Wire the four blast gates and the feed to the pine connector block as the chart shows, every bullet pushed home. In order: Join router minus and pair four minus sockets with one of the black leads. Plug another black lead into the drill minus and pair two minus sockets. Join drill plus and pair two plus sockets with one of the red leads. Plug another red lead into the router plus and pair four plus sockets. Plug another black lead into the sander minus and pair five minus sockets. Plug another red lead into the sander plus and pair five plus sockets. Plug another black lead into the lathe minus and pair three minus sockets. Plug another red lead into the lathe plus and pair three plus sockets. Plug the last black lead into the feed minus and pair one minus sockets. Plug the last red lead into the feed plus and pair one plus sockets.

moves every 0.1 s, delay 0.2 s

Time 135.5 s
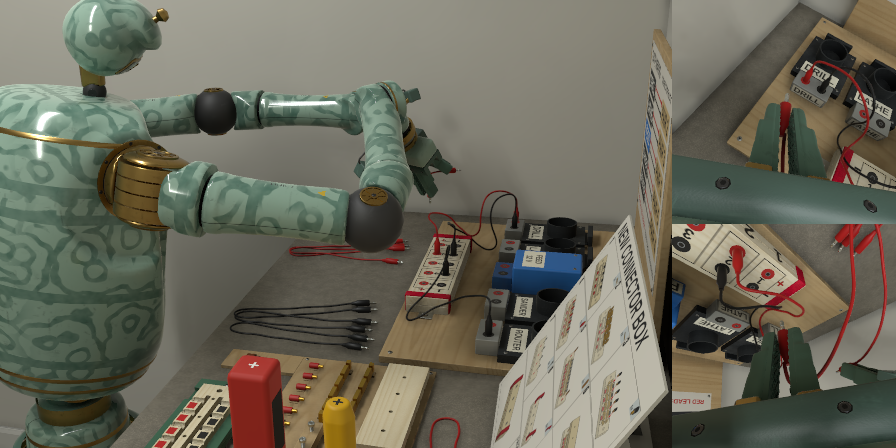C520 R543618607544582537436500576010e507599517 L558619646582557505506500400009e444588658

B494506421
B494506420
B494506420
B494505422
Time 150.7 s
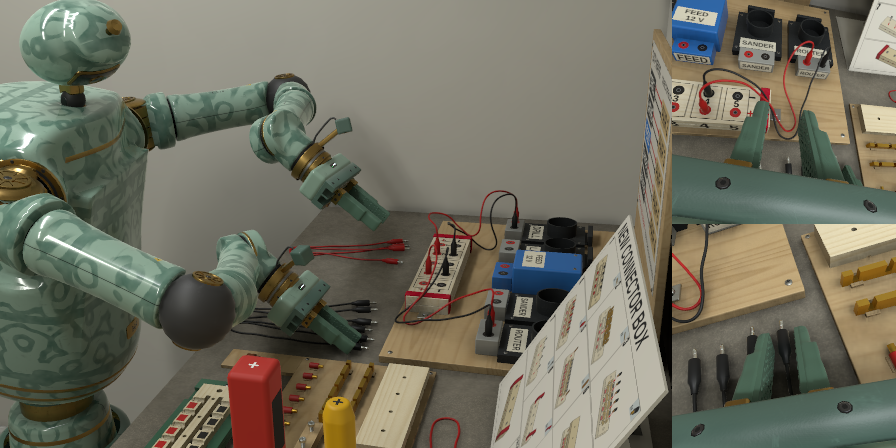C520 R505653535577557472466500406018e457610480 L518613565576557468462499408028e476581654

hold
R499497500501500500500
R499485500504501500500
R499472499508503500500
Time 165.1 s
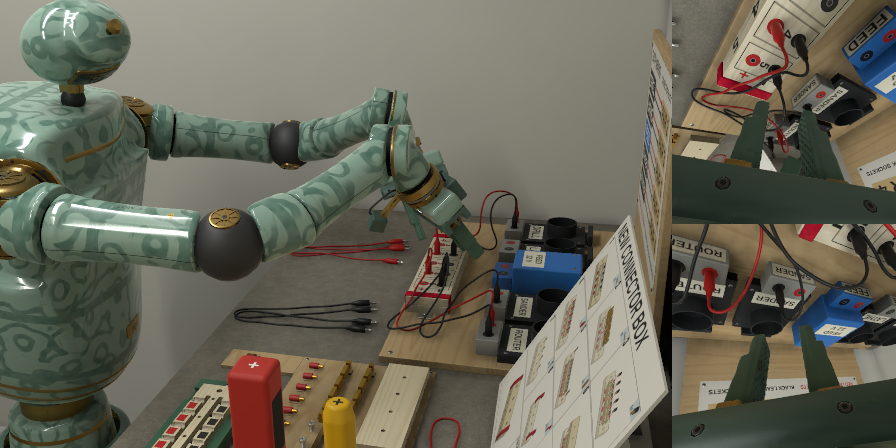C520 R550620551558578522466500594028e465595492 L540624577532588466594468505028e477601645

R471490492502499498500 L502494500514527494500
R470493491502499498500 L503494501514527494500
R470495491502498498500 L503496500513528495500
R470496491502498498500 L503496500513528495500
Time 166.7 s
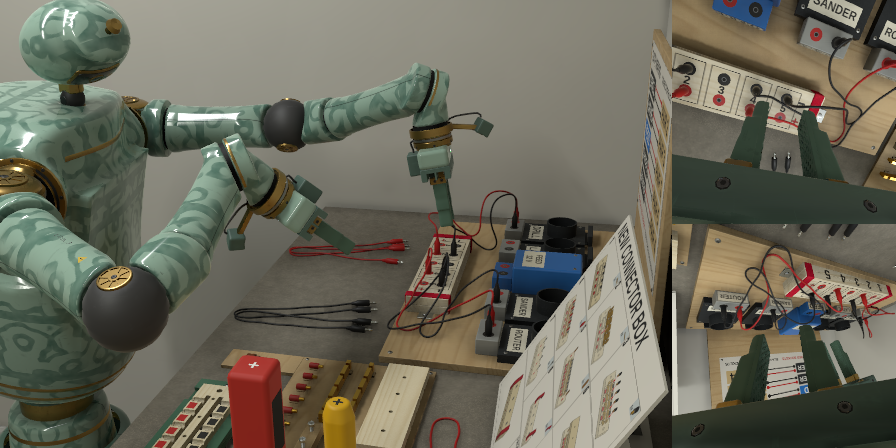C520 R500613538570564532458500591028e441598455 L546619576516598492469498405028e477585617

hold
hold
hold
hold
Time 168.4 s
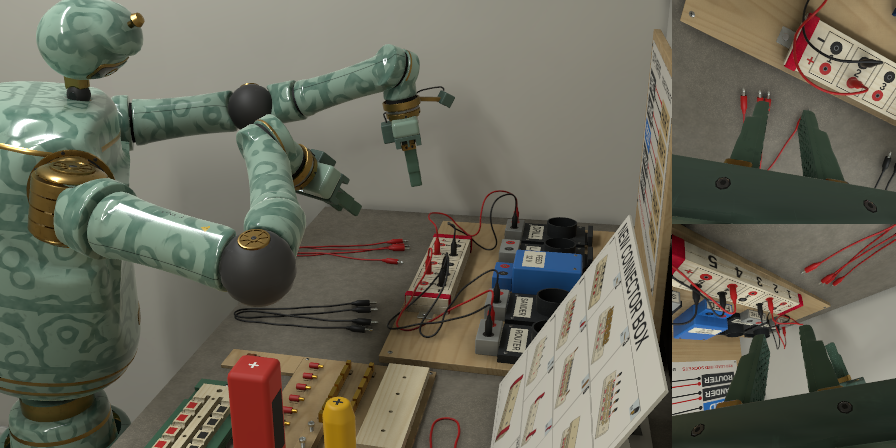C520 R505613583555565553430500571028e478598484 L536619635517598499498499400028e458584649

hold
hold
hold
hold
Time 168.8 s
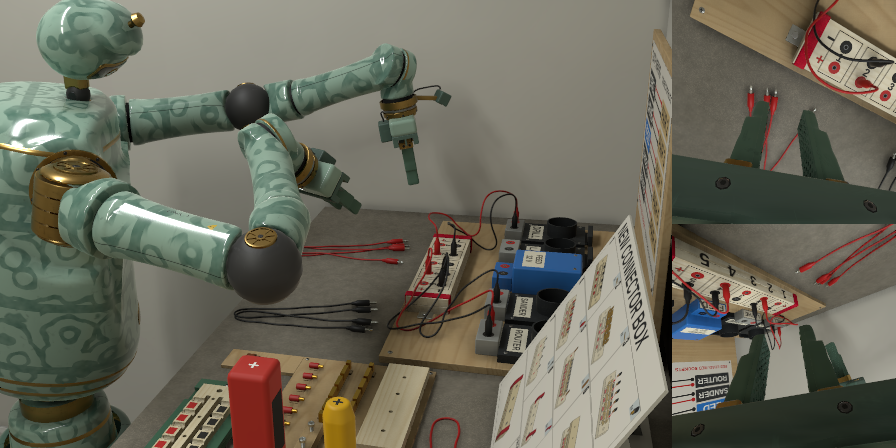C520 R505613583555564554430500571028e478598484 L536619635517598499498499400028e457584649

R499499500 L497517501
R498499501 L496534502
R498500502 L496543502
R498500501 L498541501
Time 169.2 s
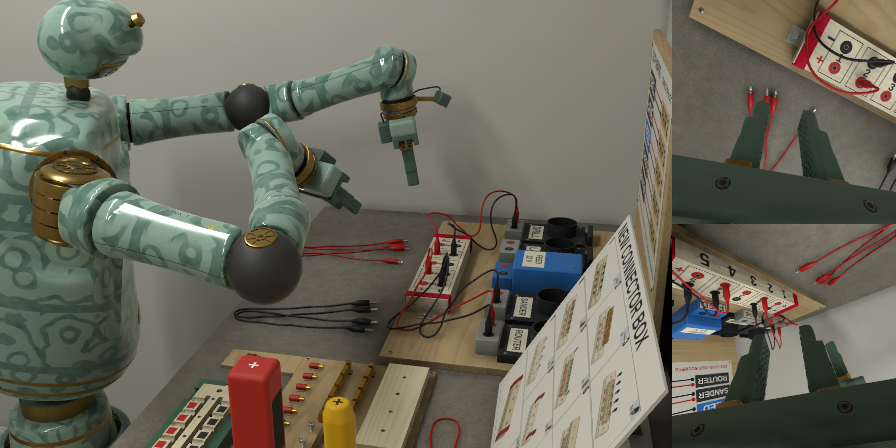C520 R505613583555564554430500571028e478598484 L535624635518598499498499400028e457590652

R498499500 L498536499500501500500
R498499500 L499531499
R498499501 L499524500
R498499501 L499517500
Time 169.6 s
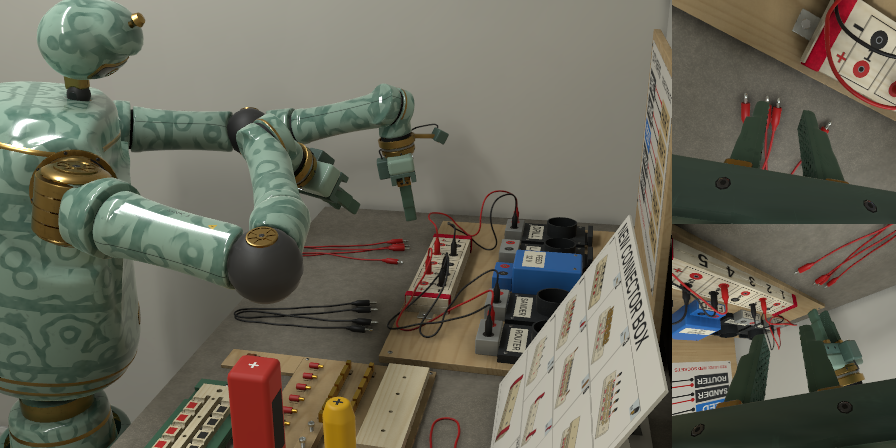C520 R504613583555564554430500571028e478598484 L534642635517598499497499400028e456600654

L499508500
hold
R499500500
hold
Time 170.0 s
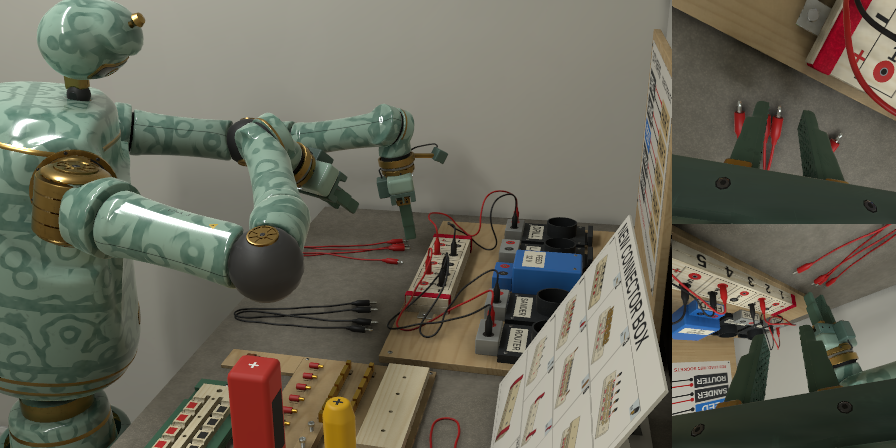C520 R504613583555564554430500571028e479597485 L534647635517598499497499400028e455603654

L500500500
hold
hold
R499500501
hold
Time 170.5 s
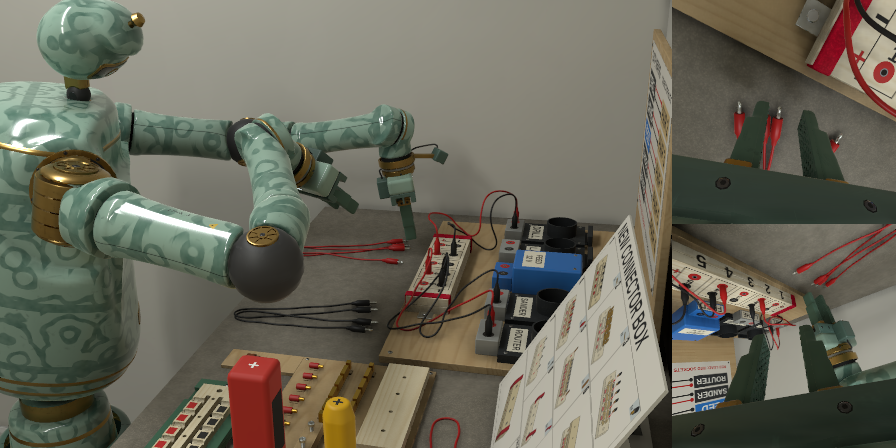C520 R504613583555564554430500571028e479598485 L535647635517598499497499400028e455603654

hold
hold
L500504499500498500484
L500508499500496500500
L500510499500496500500
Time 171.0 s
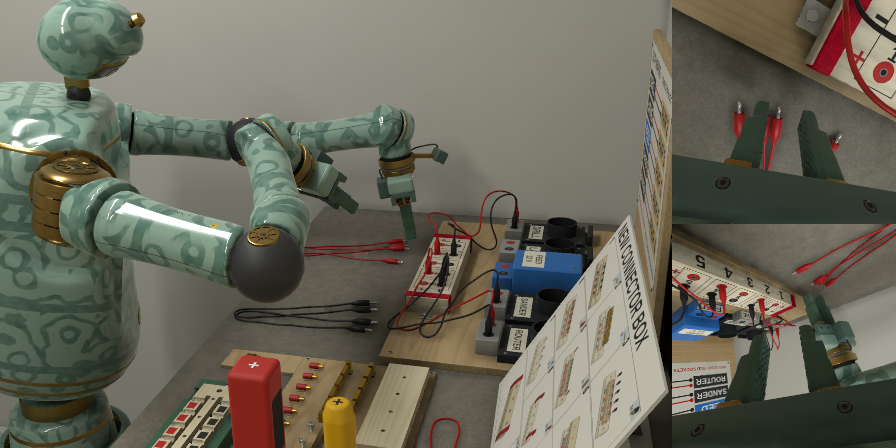C520 R504613584555564554430500571028e479598485 L535647635518598499497499400027e455603654

L500509500500497500500
L500508500500498500500
L499506500
L499505500
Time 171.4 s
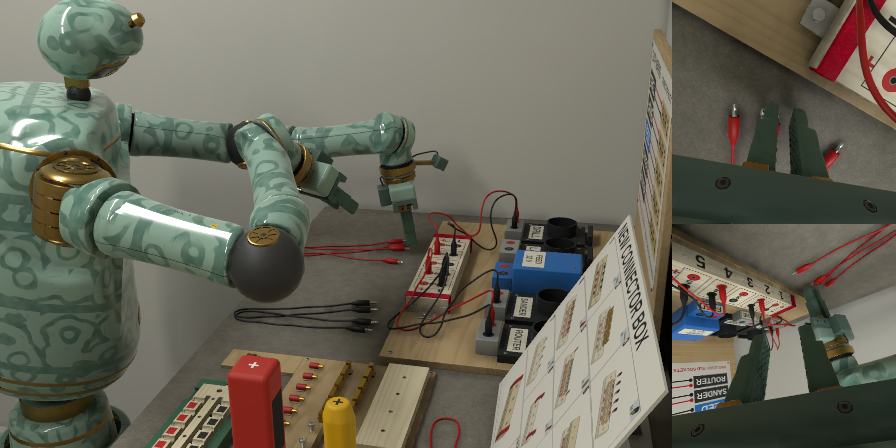C520 R504613584555564554430500571028e479598485 L535651635517599500503499400012e455604652

L500506500
L500506500
L499505500
L499502500
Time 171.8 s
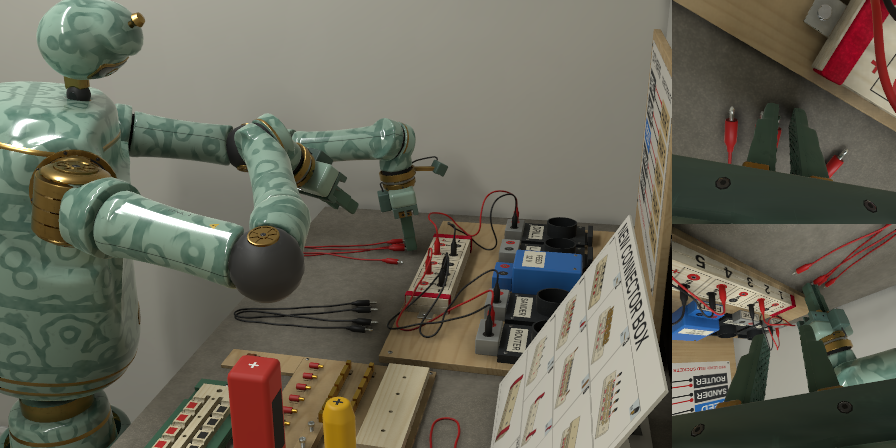C520 R504613584555564554430500571028e479598485 L535654635517598500503499400012e455606652

hold
hold
L499500500500500500488
L499499499
L499497496500502500500
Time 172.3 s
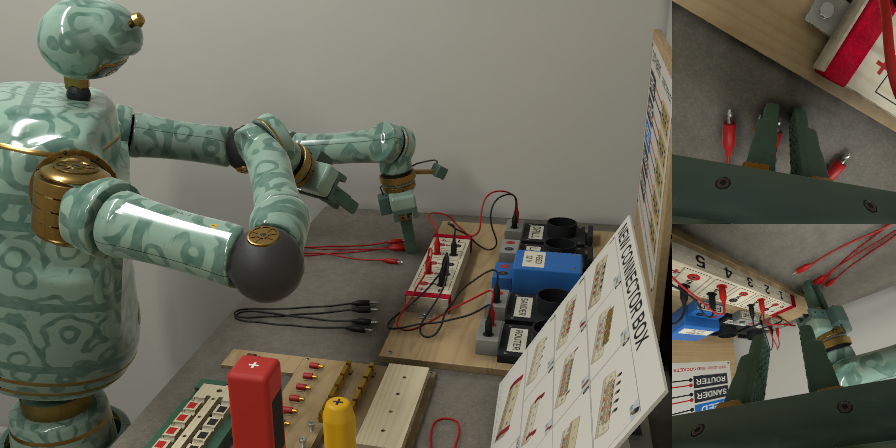C520 R504613584555564554430500571028e479598485 L535655635517598500503500400011e455606652

L499495493500504500500
L498496488500507500500
L497498484500510500500
L497501486500509500500
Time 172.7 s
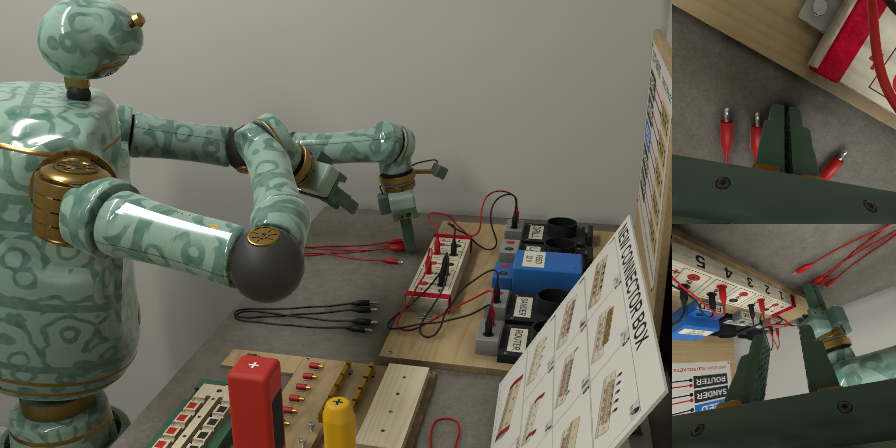C520 R504613584555564554430500571028e479598485 L534654632517598499497500400003e455606652

L498503490499507500518
L499502495
L499500498
hold
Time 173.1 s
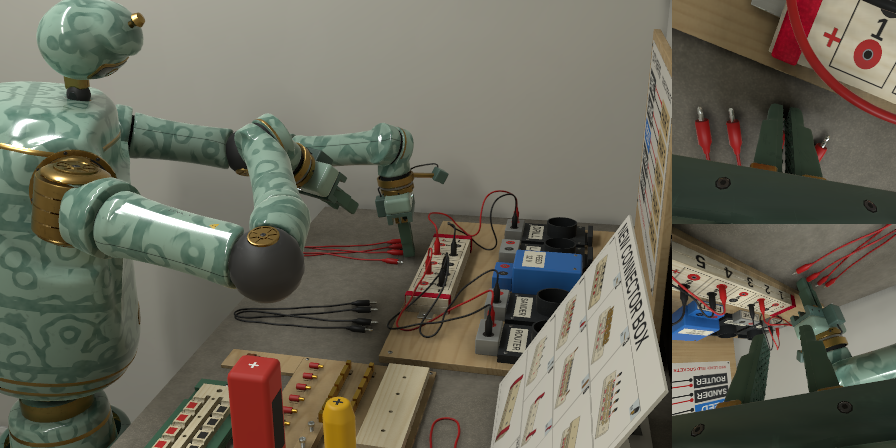C520 R504613584555564554430500571028e479598485 L533655628517598497487499401021e455607651

hold
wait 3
L499499501
L499499502
hold
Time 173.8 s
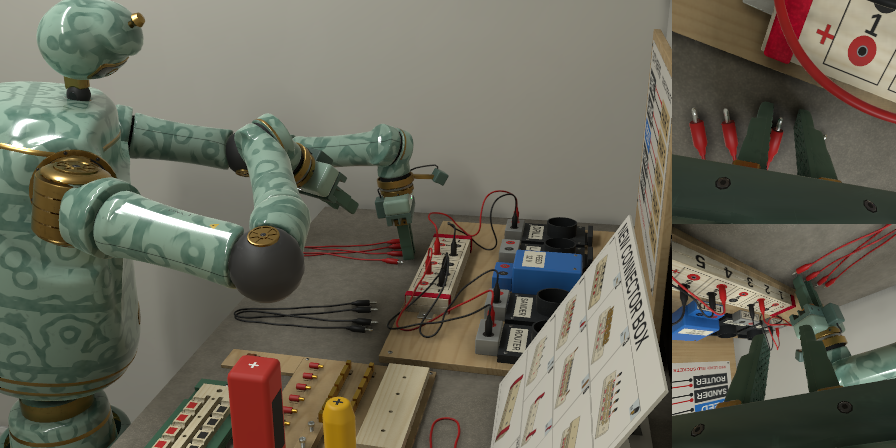C520 R504613584555564554430500571028e479598485 L533655628517598497487499401021e455607651

hold
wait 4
R500499501499499499500 L499498500500500500508
R502500506491495492500 L498492500
R505501512482491485500 L498484500500500500491
